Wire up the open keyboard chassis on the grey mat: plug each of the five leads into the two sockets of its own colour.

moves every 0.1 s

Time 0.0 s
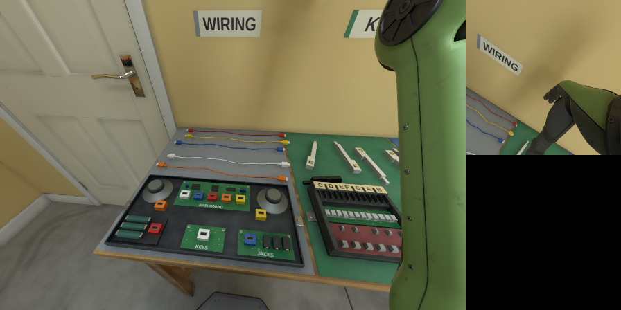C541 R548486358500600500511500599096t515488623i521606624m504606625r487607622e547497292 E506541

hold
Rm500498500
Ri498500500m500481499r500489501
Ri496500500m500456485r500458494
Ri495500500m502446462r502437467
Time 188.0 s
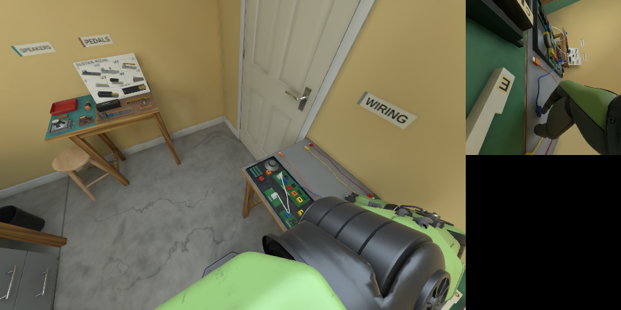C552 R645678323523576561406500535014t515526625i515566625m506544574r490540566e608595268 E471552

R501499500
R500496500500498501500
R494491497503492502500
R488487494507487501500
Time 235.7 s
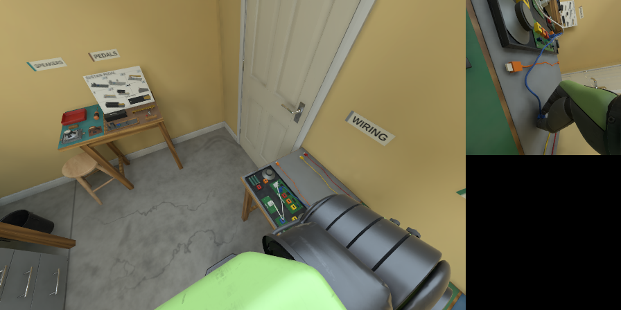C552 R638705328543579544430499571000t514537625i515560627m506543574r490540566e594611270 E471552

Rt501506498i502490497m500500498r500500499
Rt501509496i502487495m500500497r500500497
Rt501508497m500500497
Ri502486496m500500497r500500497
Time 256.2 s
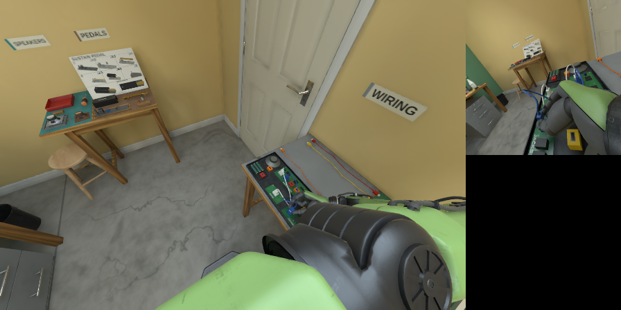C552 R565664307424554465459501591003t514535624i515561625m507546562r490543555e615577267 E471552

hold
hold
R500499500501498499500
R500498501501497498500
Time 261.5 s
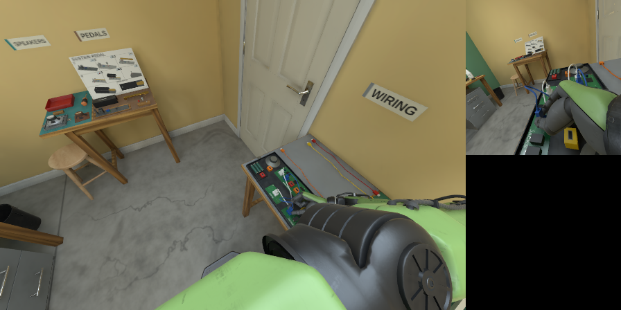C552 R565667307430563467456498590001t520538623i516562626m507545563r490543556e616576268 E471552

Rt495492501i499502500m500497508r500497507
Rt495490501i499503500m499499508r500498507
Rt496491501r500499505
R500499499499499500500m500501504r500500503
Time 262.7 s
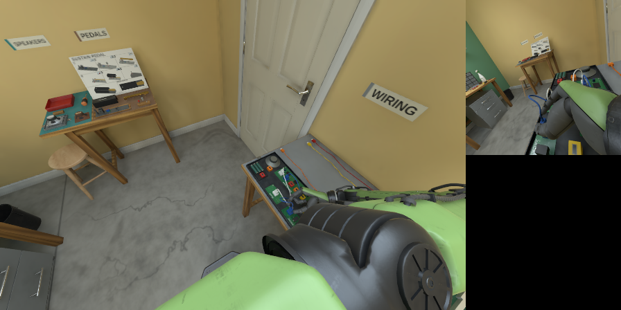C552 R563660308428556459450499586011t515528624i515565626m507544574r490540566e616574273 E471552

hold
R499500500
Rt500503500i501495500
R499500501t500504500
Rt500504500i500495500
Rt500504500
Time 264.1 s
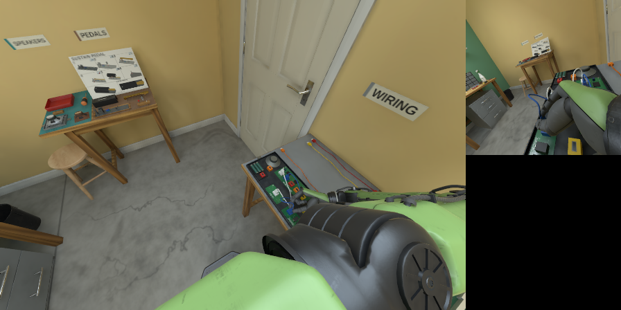C552 R564661308428557459450498586000t516536624i517556625m507544572r490540565e616574272 E471552

Rt501514495i502485494m500500497r500500497
Rm500500497r500500497
Rm500500497r500500497
Rt499510497i502488496m500500497r500500497
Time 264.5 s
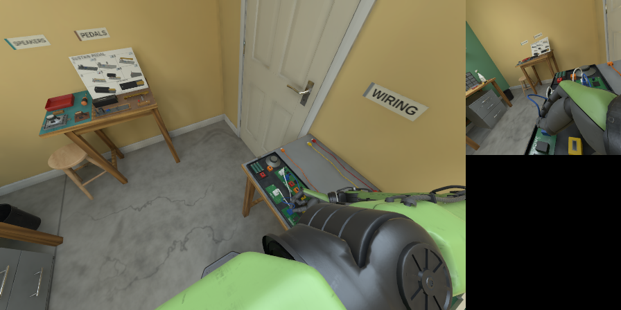C552 R564661308428557459450499587000t518539623i517555624m507544569r490540561e616574272 E471552

Rt499509497i502490496m500500497r500501497
Rt499507498i501491497m500500497r500501497
R501503499501501498500t498505499i500493498m500500497
R502504499t498503500i500496499m500500497r500501498
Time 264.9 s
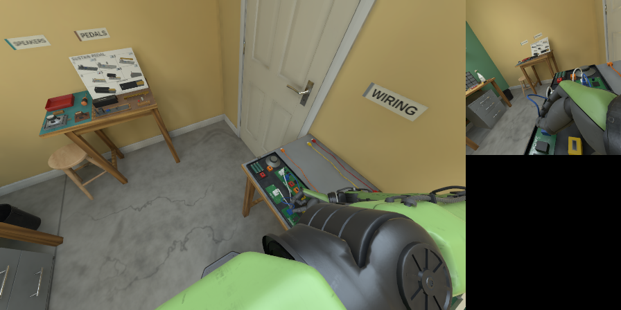C552 R564661308428557460451498587000t518539623i517555625m507544565r490541557e616574272 E471552

R503505500t497501500i499497499m500501499r500501499
R503506500500501498500m500500501r500501501
R503506500500502498500t497500500i499498500m500500503r500500503
R502505498i500499500m500499504r500499504
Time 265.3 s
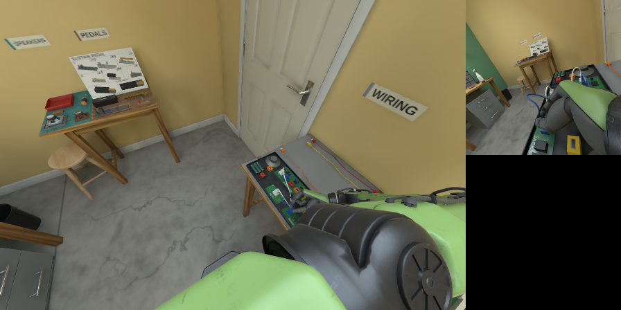C552 R564662308428558461452498587000t518538624i517555625m507544566r490542559e616575271 E471552

R502505499500501498500t498499500m500500504
R502505500500501498500m500500503r500499503
R502505499m500500502
Rt497500500m500500502r500500502
hold
Rm500500502r500500501
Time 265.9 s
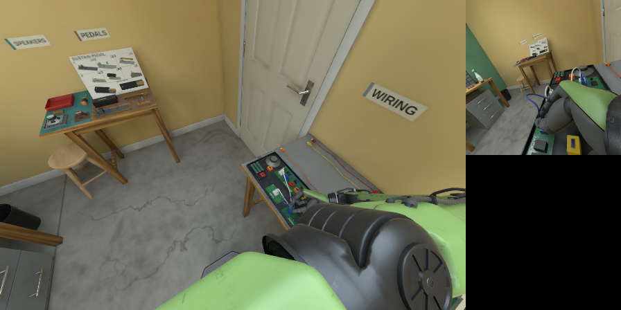C552 R564662308428558462452498588000t518537624i518554625m507544572r490541563e616575272 E471552

Ri499501500
Rr500500501
hold
R502504499
R501503499
R500502500500500498500
R500502500500500499500i499501501
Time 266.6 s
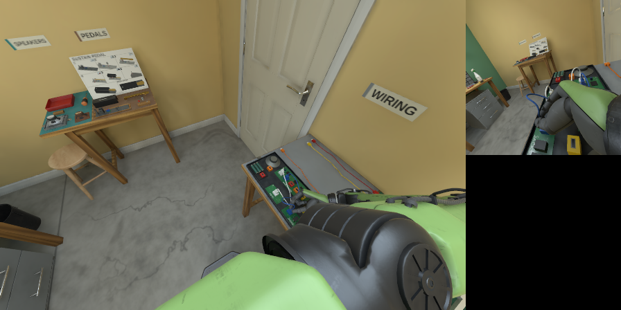C552 R564663308429559462452498588000t518537624i517554624m507544572r490541564e616575271 E471552

Rt497497500i499503501m500500501r500500501
Rt497494500i498509501m500500502
Rt497491501i498512501r500499502
Ri497513502
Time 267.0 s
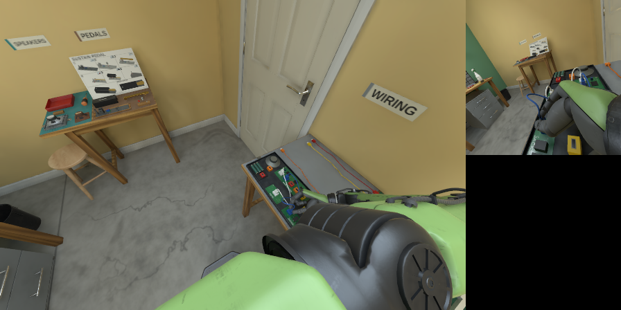C552 R564663308429559462452498588003t516532624i517555624m507544574r490540565e616575271 E471552

Rt498495500i497514502
Ri499506500
Ri500501500
R500499500t501500500i500498500
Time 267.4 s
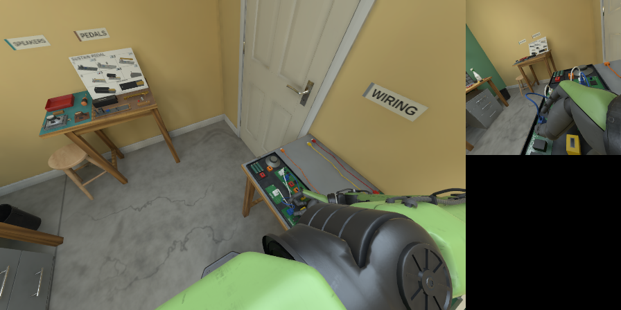C552 R564663308429559462452499588014t515527624i515568625m507544574r490540566e616575271 E471552

R504496502499499501500i500498500
R508493505499498502500t500501500
R512491507499497503500
R513491507499498502500
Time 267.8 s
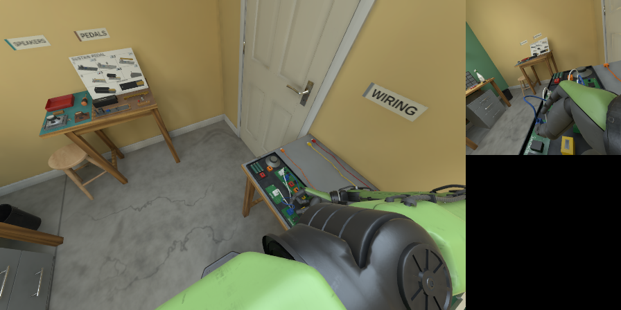C552 R567661309428557460450499587013t515528624i515567626m507544574r490540566e615574273 E471552

R508494505499499501500
hold
hold
hold
hold
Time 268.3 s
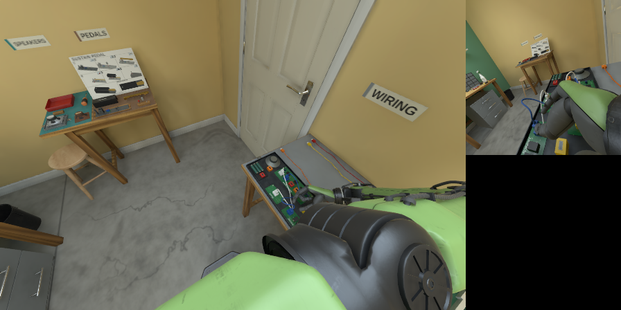C552 R569659311428556458449499586013t515528624i515567626m507544574r490540566e615573274 E471552

R511489504499495502500t500499500i500501500
R523477510498491503500
R531470514497489503500
R536467516496490501500
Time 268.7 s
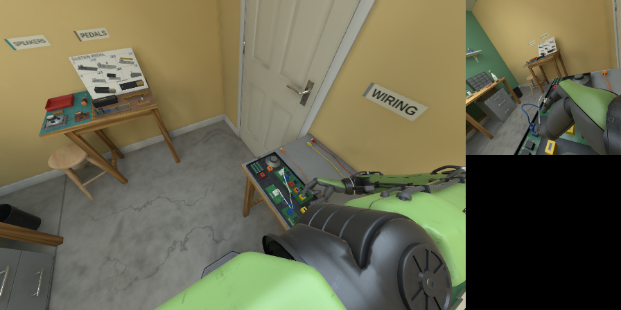C552 R580649315432552448439500579014t515527624i515567626m507544574r490540566e615569281 E471552

R541468517497492497500
R543472518500494493500
R545479519502498489500
R546486520504501486500
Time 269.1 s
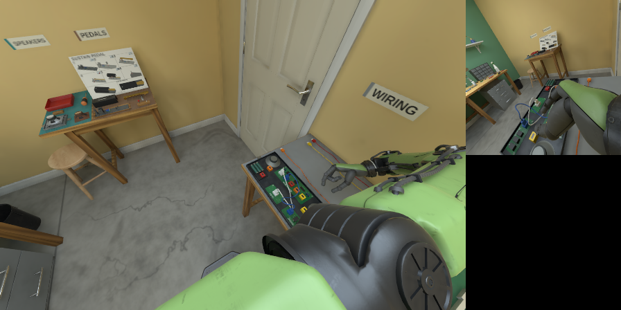C552 R599639323442560445435507576014t515527624i515567626m507544574r490540566e612564290 E471552

R548493522506504482500
R547499523508505479500
R545506523510507478500
R543513523511507477500
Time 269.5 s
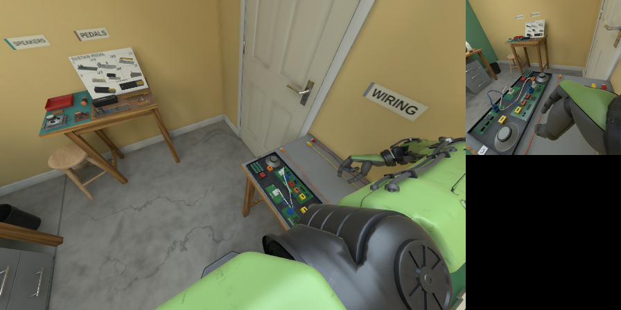C552 R620640333459581458445515582014t515527624i515567626m507544574r490540566e611561293 E471552

R542518524512508475500
R541520524512507475500
R538522523512507475500
R534523521512507475500
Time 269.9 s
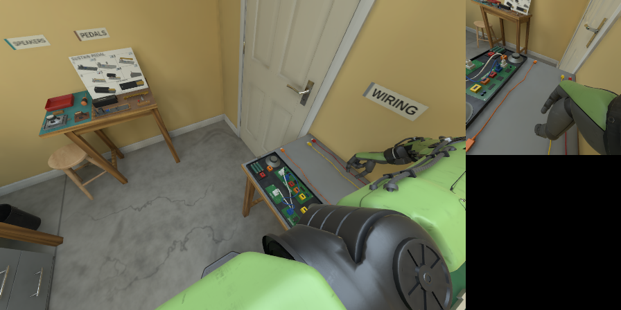C552 R637649344488596476460518590014t515527624i515567626m507544574r490540566e611561293 E471552

R530524517511506476500
R525523514509505477500
R520523512508504479500
R516521510507503480500
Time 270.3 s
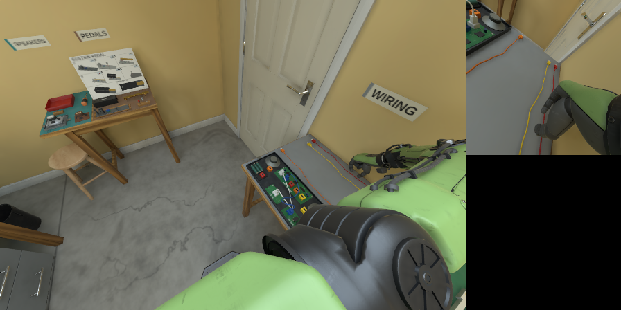C552 R649659350518598488472517595014t515527624i515567626m507544574r490540566e612561292 E471552

R513518507506503480500
R511514504506504480500
R511510501505504479500
R512507498505505479500
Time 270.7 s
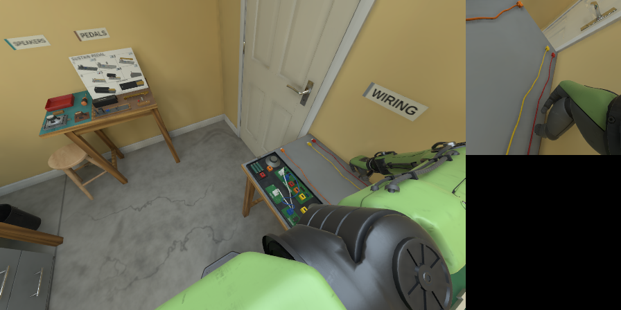C552 R655664351546588493483516597014t515527624i515567626m507544574r490540566e612562291 E471552

R509506496506507482500
R505506494507509484500
R501504493508511485500
R500502493508513486500
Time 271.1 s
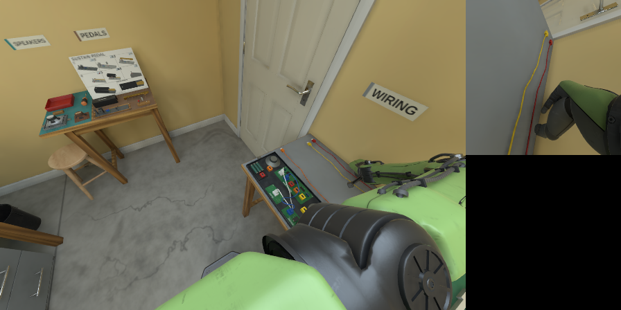C552 R657666349564576494500508600014t515527624i515567626m507544574r490540566e613566286 E471552

R502500492507514487500
R505498492505515488500
R509497491504516488500
R511496489504518489500
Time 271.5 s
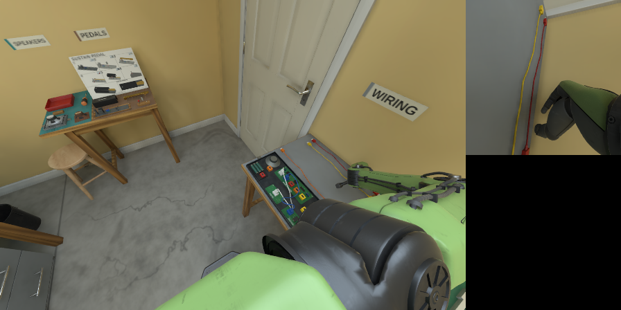C552 R660665345574565483523499597014t515527624i515567626m507544574r490540566e613576280 E471552

R510497486503521490500
R507499486502524491500
R499501489502526494500
R494501495502526497500
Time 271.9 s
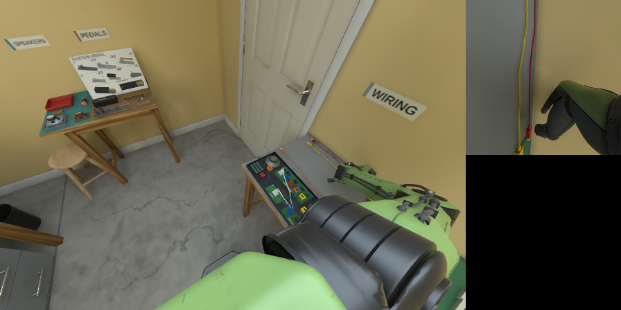C552 R662665339571558459555491583014t515527624i515567626m507544574r490540566e607590280 E471552

R494498501501525499500
R497495503501525501500
R501495497500526502500
R504497487498526503500
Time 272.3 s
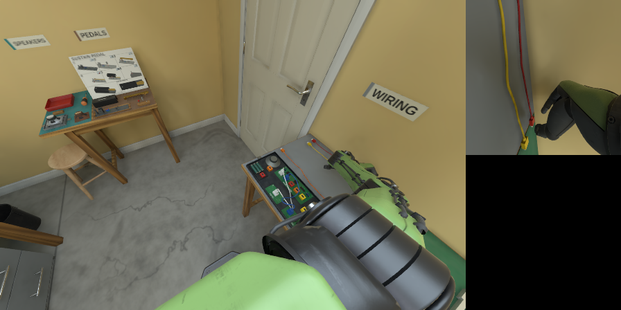C552 R660664337549559436582493556014t515527624i515567626m507544574r490540566e597599291 E471552

R504498481498523504500
R502499480498519504500
R500499483498514503500
R499499487499509502500
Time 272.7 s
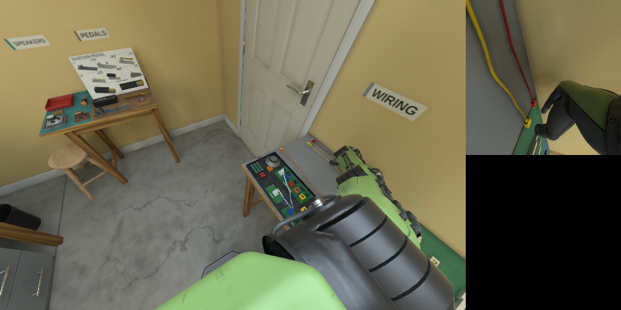C552 R660663329528559424594499533014t515527624i515567626m507544574r490540566e590598302 E471552

R499499493499505501500
hold
hold
hold
R501504497501500500500
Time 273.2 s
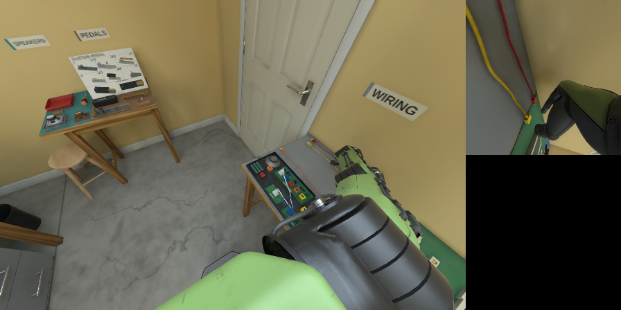C552 R660663328525559423595500531014t515527624i515567626m507544574r490540566e589597303 E471552

R501509495503501501500
R501513494503501501500
R501513495503500501500
R501512495502499501500
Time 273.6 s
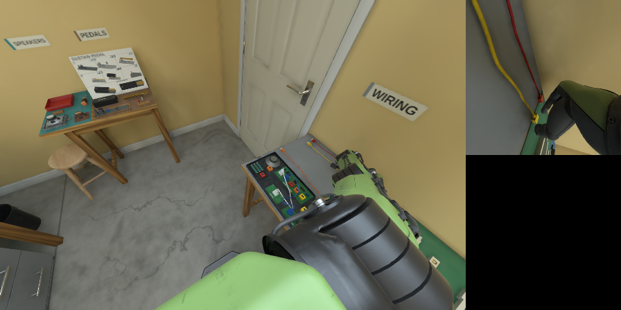C552 R661669325523562425595500530014t515527624i515567626m507544574r490540566e587598304 E471552

R500510497502498500500
R500508498502498500500
R500505499
R500502500
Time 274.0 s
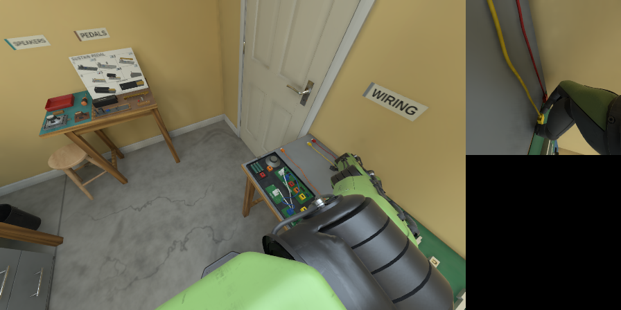C552 R661672325525564427595499532014t515527624i515567626m507544574r490540566e587600303 E471552

hold
Ri500499500
Rt500504500i500495500
Ri501494500
Rt500504500i501493500
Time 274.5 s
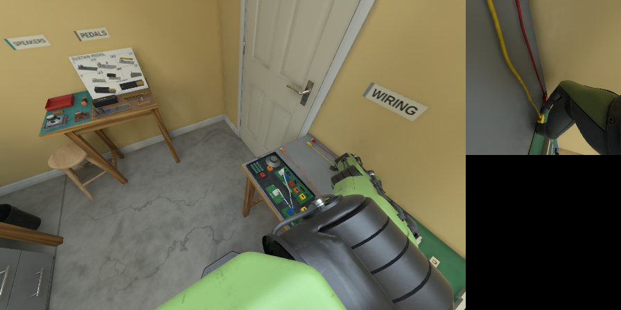C552 R661671325525564427595499532011t515530624i515566626m507544574r490540566e587600303 E471552

Rt500504500i501492499
Ri501491499
Rt500504500i501490499
Rt500504500i501490499
